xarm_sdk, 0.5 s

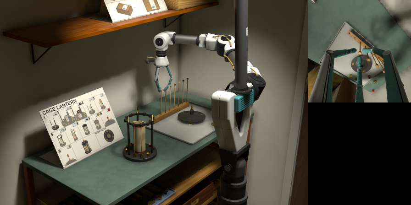R 654 -310 199, 0 0 -100, 12 -99 0, 23, tips 0 -18 199, 16 9 199, -16 9 199. Base. Camera -777 1592 1108, 57 -73 -38, -79 -61 0
arm.set_servo_cartesian([654.3, -310.4, 199.3, -179.9, 0.3, 7.0])
arm.set_gripper_position(113)
arm.move_thumb(0.0, -18.2, 199.3)
arm.move_index(15.6, 8.8, 199.2)
arm.move_middle(-15.8, 8.7, 199.1)
base.move(0.0, 0.0, 0.0)

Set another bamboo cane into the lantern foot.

arm.set_servo_cartesian([654.5, -310.3, 198.2, -180.0, 0.1, 7.0])
arm.set_gripper_position(67)
arm.move_thumb(0.0, -13.2, 199.3)
arm.move_index(11.6, 6.8, 199.2)
arm.move_middle(-11.8, 6.7, 199.0)
base.move(0.0, 0.1, 0.0)
